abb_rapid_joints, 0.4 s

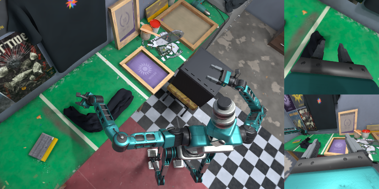R joints 54 50 -35 126 -98 36 3, 448 -54 363, 47 88 -4, 88 -47 0, 84. L joints 44 102 -61 78 -115 47 59, 340 789 142, 30 62 -72, 90 -43 0, 44. Torso joints 127. Camera -128 555 1319, 39 -15 -91, -5 -99 14
T_ROB_R: MoveAbsJ [54.3,49.6,-34.7,126.2,-97.9,36.0,3.1], vmax, fine, tool0;
T_ROB_R: g_MoveTo 84.0;
T_ROB_L: MoveAbsJ [44.4,102.4,-60.9,77.7,-115.2,47.3,59.4], vmax, fine, tool0;
T_ROB_L: g_MoveTo 43.9;
Set_torso [126.6];

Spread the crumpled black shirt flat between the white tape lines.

T_ROB_R: MoveAbsJ [54.0,49.7,-34.8,126.3,-98.0,35.7,3.0], vmax, fine, tool0;
T_ROB_L: MoveAbsJ [43.2,96.0,-70.6,63.0,-111.0,34.7,56.2], vmax, fine, tool0;
Set_torso [128.9];
